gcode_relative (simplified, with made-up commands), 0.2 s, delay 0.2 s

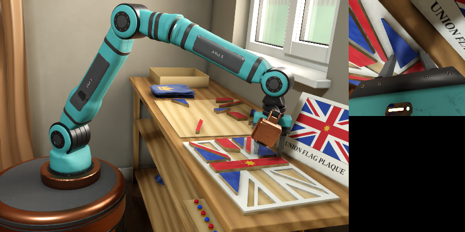R 398 -785 777, 0 0 -100, 64 -77 0, 62. Camera -480 -1409 1202, 59 75 -30, 79 -61 5

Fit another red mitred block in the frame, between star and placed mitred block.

G91 G1 X1.2 Y1.8 Z10.4 A0.1 B0.1 C-0.5 S61.7
